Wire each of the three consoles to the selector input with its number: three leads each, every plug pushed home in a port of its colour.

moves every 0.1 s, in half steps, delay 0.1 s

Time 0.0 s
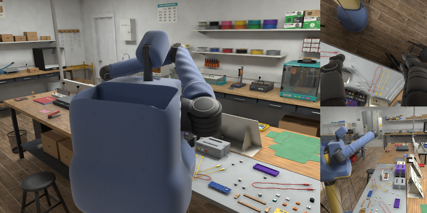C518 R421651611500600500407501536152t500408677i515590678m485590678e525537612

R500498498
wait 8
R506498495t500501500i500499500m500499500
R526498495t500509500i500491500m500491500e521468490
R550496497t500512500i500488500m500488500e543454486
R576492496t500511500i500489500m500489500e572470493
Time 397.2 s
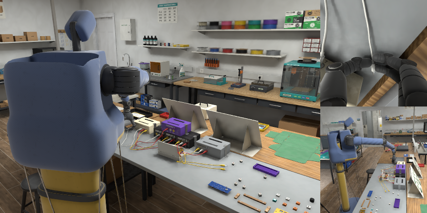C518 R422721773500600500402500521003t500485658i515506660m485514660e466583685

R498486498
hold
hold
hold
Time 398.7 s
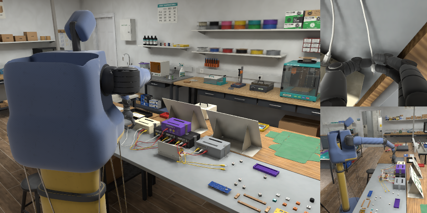C518 R423716771500600500402500521003t500485658i515507660m485514660e472579685

R516442460500508504500
R521428450501510506500e585446489
R524420439501512506500e597444480
R526416435501512508500i500498499e602452476
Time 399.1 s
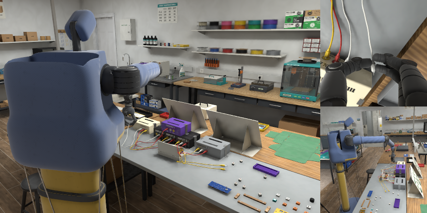C518 R428702761497600502404496528003t500485658i515507660m485514660e492567682

R525422431499512508500e597460470
R527426427499514508500t500503499e595462464
R528434421499514506500i500497499
R530432419501514506500
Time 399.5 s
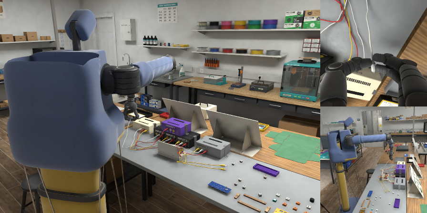C518 R435685745492600505408491538003t500485658i515507660m485514660e515557673

R532442414501514508500m500496499
R538448414499514508500e593482444
R542454413499512506500e585480443
R547460413501512506500t500503498e590488435
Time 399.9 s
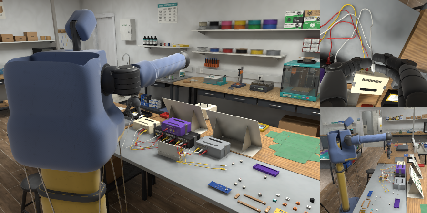C518 R443674726488599508413485547003t500485659i515506660m485514661e536552661

R554468414501514506500e591494428
R562478417501514506500e594502420
R570488421501512506500e592506414
R577498426501512506500e591512406
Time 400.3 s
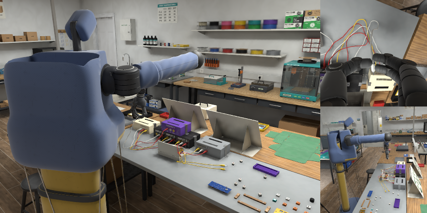C518 R457669709484598512419480555003t500485658i515506660m485514661e557551643

R582508433503514506500t500503499e585518403
R585518441503514506500e580522399
R585524449503514506500t500502499i500498499m500497498e570526400
R586538459503514506500e564536401
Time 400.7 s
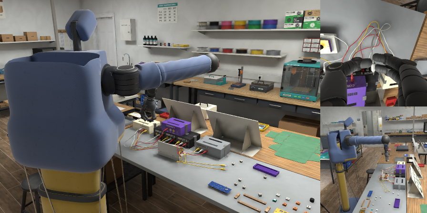C518 R476673696481597516426475563003t500485658i515506660m485514661e574555622

R583548469503512506500e555536408
R579560486504512504500
R572570497504512504500
R564566514504510502500
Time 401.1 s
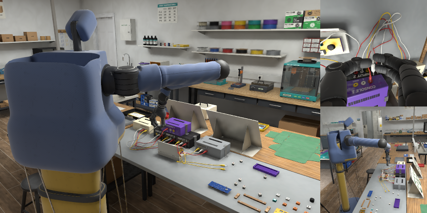C518 R494686692479596520433471568003t500485658i515506661m485514660e584563605

R553558525502506502500
R539542530502504502500
R531526529t500503499e498512502
R523514524m500497499e498502504
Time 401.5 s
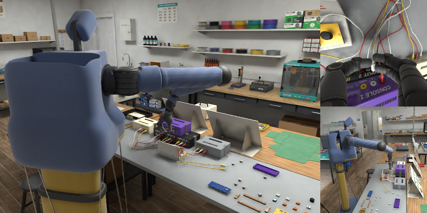C518 R504697699478595522436469570002t500485658i515506660m485513660e584568604

R514506517
R505500508t500502499m500498499
R500498500502500498500
hold
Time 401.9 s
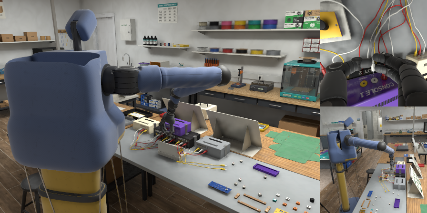C518 R506698701479595522436469570002t500485659i515506660m485513660e584568604

hold
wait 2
R496498500
hold
hold
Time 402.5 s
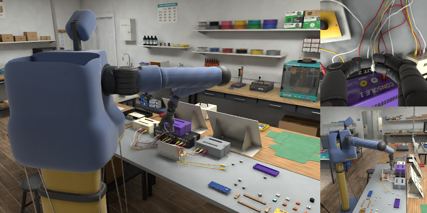C518 R506698702479595523436469570002t500485659i515506660m485513660e584568605

hold
R498496502511502489500
R500496504518506480500
R502496504515504486500
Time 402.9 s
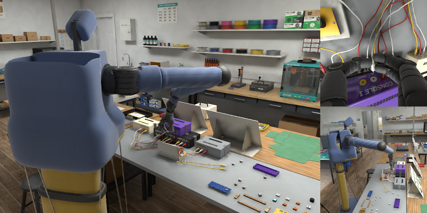C518 R506698702486595529435469569002t500485659i515506660m485513660e584569605

R503496506
R505498508
R505498508
R505496508
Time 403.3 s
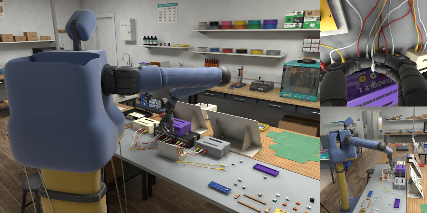C518 R508698704488594532435468569002t500485659i515506660m485513660e584569604

R505496506
R504496504
R502496504
hold
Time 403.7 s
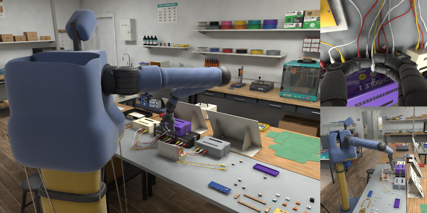C518 R509698706488594532435468569002t500485659i515506660m485513660e584569604

hold
hold
R500496500t500505497i500496497m500496498
Rt500510495i500492495m500492496
R502496502t500515491i500488492m500487493
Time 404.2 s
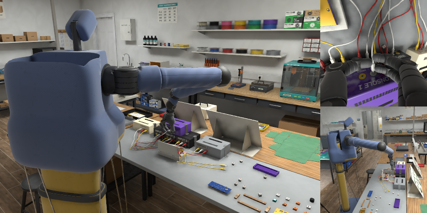C518 R509698706488594532435468569001t500486658i515505660m485513660e584569604

R502496504t500516490i500487492m500486492
R505498506t500516489m500485492
R507498509t500516489i500488492
R509496509
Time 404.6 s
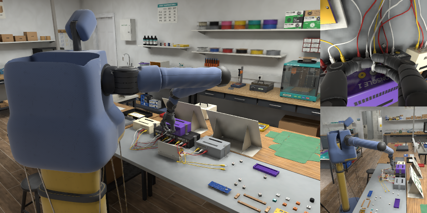C518 R510698707488594532434468568000t500487658i515504659m485513660e584569605

R511496511
hold
Rm500484492
R502496502t500517489
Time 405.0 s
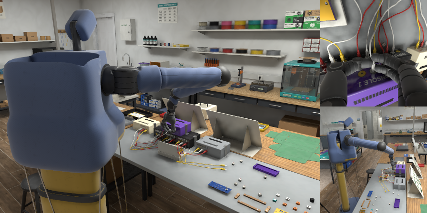C518 R511698708488594532434468568000t500487658i515503659m485513660e584569605

R500496500
R498496498e496496504
R496498496
hold
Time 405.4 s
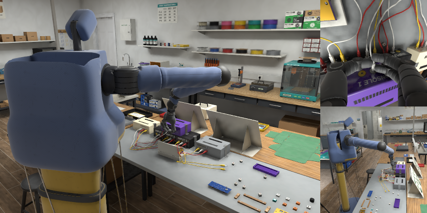C518 R511698708488594532434468568000t500487659i515504659m485513661e584568605

Rt500514491i500489494m500486493
hold
Rt500515490i500488493m500485492
Rt500517489i500487492m500484491
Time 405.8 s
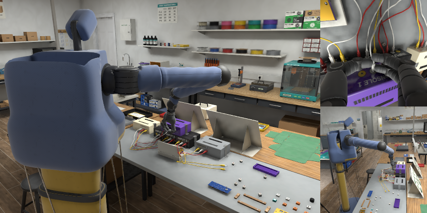C518 R511698708488594532434468569000t500487659i515503660m485513661e584568605

Rt500514490i500491493m500487492
Rt500505496i500502497m500495496
Rt500496500i500512500m500503499
Rt500494500i500513500m500505499
Rt500493501i500512501m500505500
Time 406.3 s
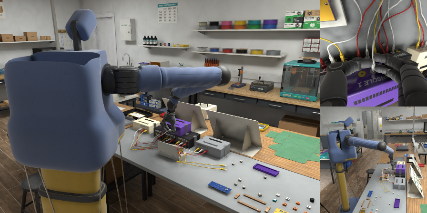C518 R511698707488594532434468569007t500484658i515513659m485515660e584568605

R498496498t500496500i500506500
Ri500502500m500501500
hold
R495486492498500498500
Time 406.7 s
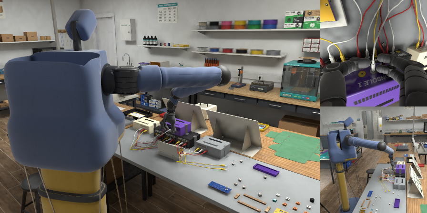C518 R511698707488594532435468569015t500480658i515518660m485518660e584568605

R492472483496500498500
R477460474483498494500
R458456466465496487500
R453458469458498484500
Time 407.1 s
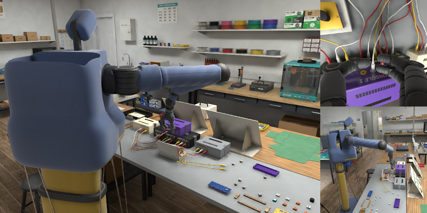C518 R507691702492598519432480571015t500480658i515518660m485518660e580563613

R457466476460498484500e438458603
R472478483473498489500
R489488491487500493500
hold
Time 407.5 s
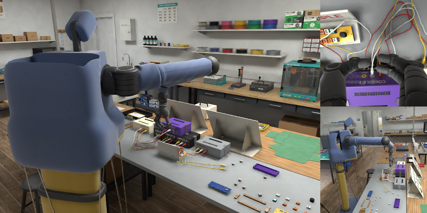C518 R501687698500600501431499572015t500480658i515518660m485518660e571557626

hold
R512498481500504500500
R530498461500508500500
R552504436500518500500
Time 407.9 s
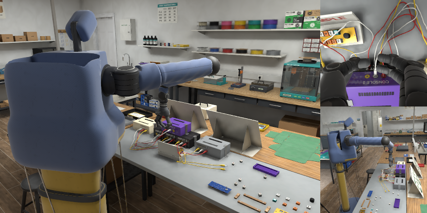C518 R505687693500600500433500575015t500480658i515518660m485518660e574557622

R564512421500526500500e550512415
R574518412500530500500e551510404
R574520412498534500500
R572522412498534500500
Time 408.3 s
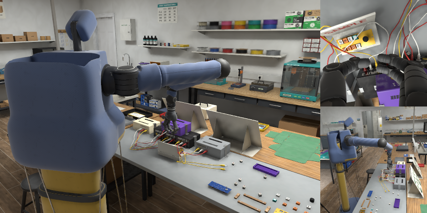C518 R521691675500600500452500588015t500480658i515518660m485518660e585559601

R572526414500534500500
R572524414500534498500
R572524412500536498500e529512393
R574524414500536500500
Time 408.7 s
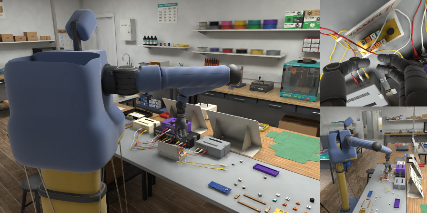C518 R538697656500600500477500597015t500480658i515518660m485518660e593563577

R572524414500534500500
R572526412500534500500
R572526414500534498500
R574528414500534498500
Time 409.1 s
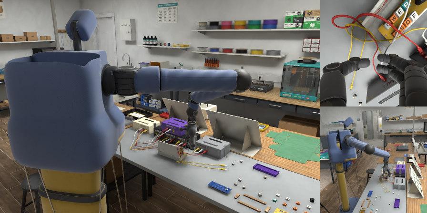C518 R554703638500600500503500600015t500480658i515518660m485518660e597567552

R572528416500532500500
R570528415500530500500
R568528419500528500500
R554524434500520498500
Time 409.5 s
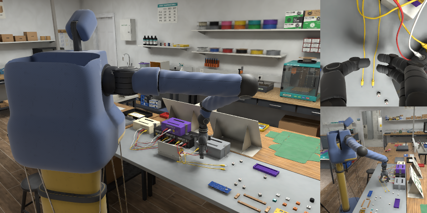C518 R570710620499600500526500596015t500480658i515518660m485518660e596568530

R538518454500512498500
R518510476
hold
hold
